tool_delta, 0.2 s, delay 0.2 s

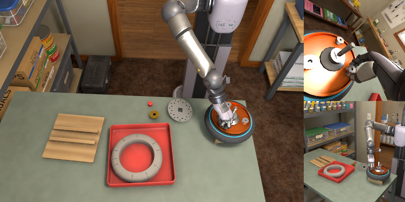R 281 864 513, 0 100 1, 52 1 -85, 18, tips 12 24 104, 20 54 105, 6 55 105, -8 34 53. Base. Camera 984, 0 81 58, 100 0 0

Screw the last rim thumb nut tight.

R499500499499500518484t502519494i499492498m499490497r500500497 B500500500
